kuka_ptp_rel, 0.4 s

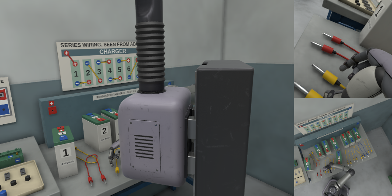R joints 95 113 56 124 -66 -41 -34, 293 -266 33, -19 33 -92, 86 51 0, 27, tips 13 12 105, 13 67 105, 5 36 63, -8 33 55. Torso joints 705. Base. Camera -94 459 503, 31 -92 -22, -95 -31 -4

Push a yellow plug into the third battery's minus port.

PTP_REL {A1 -0.14, A2 -0.88, A3 -0.77, A4 0.10, A5 -0.48, A6 1.60, A7 0.89}
GRIP(27.1)
